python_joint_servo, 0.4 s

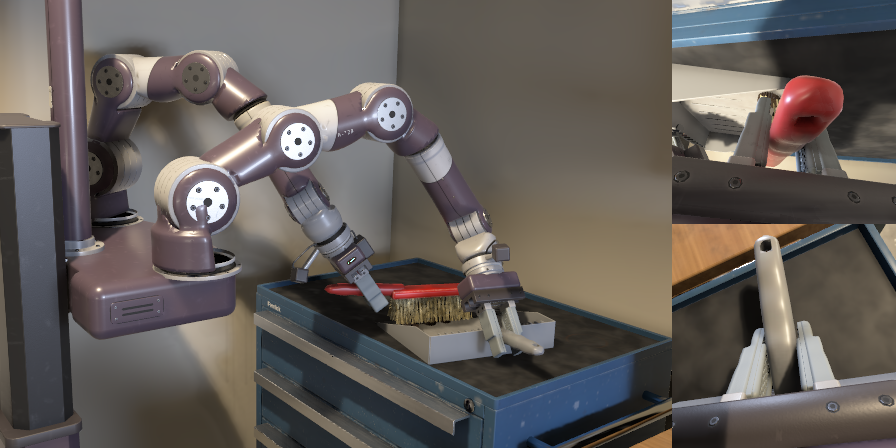R joints 10 60 5 79 129 -54 132, 503 -410 990, -16 -60 -78, -97 25 1, 26. L joints -53 17 57 71 103 -19 -75, 419 -171 1021, 54 -19 -82, 33 94 0, 26. Torso joints 821. Camera -419 -1194 1435, 58 79 -21, 81 -59 2
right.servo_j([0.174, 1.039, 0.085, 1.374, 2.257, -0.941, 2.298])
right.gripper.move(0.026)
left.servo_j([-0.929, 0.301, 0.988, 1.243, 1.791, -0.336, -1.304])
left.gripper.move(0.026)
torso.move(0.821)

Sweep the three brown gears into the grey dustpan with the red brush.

right.servo_j([0.174, 1.041, 0.083, 1.371, 2.261, -0.948, 2.292])
right.gripper.move(0.000)
left.servo_j([-0.885, 0.219, 0.984, 1.319, 1.792, -0.340, -1.303])
left.gripper.move(0.000)
